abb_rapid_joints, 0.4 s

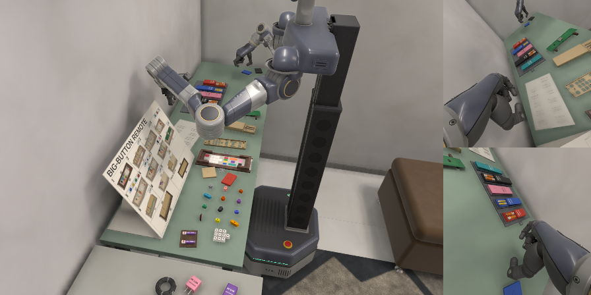R joints 99 43 -41 82 69 -103 -73, 317 -559 89, 4 -3 -100, 85 52 2, 29, tips 16 16 107, 16 78 108, 6 44 74, -10 40 66, -21 39 60. L joints 41 79 -73 78 105 -80 -51, 530 105 204, 0 0 -100, -6 100 0, 8, tips 17 -31 106, 18 -63 108, 6 -43 74, -10 -41 66, -22 -39 59. Torso joints 577. Base. Camera 136 1215 915, 12 -76 -63, -98 -18 3
T_ROB_R: MoveAbsJ [99.5,43.1,-41.5,82.1,68.8,-102.7,-73.5], vmax, fine, tool0;
T_ROB_R: g_MoveTo 29.5;
T_ROB_R: Set_thumb [16.0,16.2,106.8];
T_ROB_R: Set_index [15.9,77.5,108.1];
T_ROB_R: Set_middle [6.4,43.8,74.3];
T_ROB_R: Set_ring [-10.0,39.8,65.8];
T_ROB_R: Set_little [-21.5,38.9,59.5];
T_ROB_L: MoveAbsJ [40.6,79.2,-72.6,78.4,104.5,-80.0,-51.5], vmax, fine, tool0;
T_ROB_L: g_MoveTo 7.6;
T_ROB_L: Set_thumb [17.3,-30.7,106.0];
T_ROB_L: Set_index [17.7,-63.4,107.6];
T_ROB_L: Set_middle [6.5,-43.1,73.7];
T_ROB_L: Set_ring [-9.7,-40.7,66.1];
T_ROB_L: Set_little [-21.7,-38.7,59.3];
Set_torso [576.5];
Set_base [0.0,0.0,0.0];

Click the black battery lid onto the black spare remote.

T_ROB_R: MoveAbsJ [101.9,48.1,-37.3,66.0,66.9,-98.2,-82.3], vmax, fine, tool0;
T_ROB_R: g_MoveTo 29.2;
T_ROB_R: Set_thumb [15.2,16.0,106.8];
T_ROB_R: Set_index [15.6,77.6,108.1];
T_ROB_R: Set_middle [6.4,43.8,74.0];
T_ROB_R: Set_ring [-10.0,39.8,65.5];
T_ROB_R: Set_little [-21.2,39.0,59.8];
T_ROB_L: Set_thumb [17.3,-30.6,106.0];
T_ROB_L: Set_index [17.6,-63.4,106.9];
T_ROB_L: Set_middle [6.5,-43.2,73.0];
T_ROB_L: Set_ring [-10.5,-40.7,65.5];
T_ROB_L: Set_little [-21.5,-38.7,59.2];
Set_base [0.0,0.1,0.0];
